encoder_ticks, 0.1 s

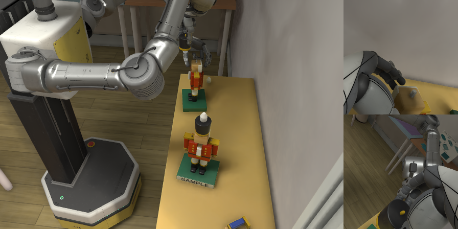R joints 94 26 -48 88 117 -84 -32, 528 134 357, -2 0 -100, -50 86 1, 42, tips 13 19 134, 26 77 135, 6 77 136, -11 46 60. L joints 53 85 -57 123 -126 23 -71, 572 183 211, 18 -82 -54, -97 -22 1, 60, tips 12 -13 134, 26 -89 135, 7 -89 135, -11 -44 71. Torso joints 638. Base. Camera 689 -834 899, -16 70 -70, 98 21 -1
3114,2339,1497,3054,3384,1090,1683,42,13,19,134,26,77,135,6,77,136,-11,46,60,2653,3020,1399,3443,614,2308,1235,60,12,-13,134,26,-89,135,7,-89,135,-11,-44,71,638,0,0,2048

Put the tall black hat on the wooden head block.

3128,2254,1484,2906,3386,1036,1529,27,15,40,130,25,67,133,6,68,133,-11,45,61,2654,3020,1400,3443,615,2309,1235,59,12,-13,134,26,-89,135,7,-89,135,-11,-44,71,638,0,0,2048
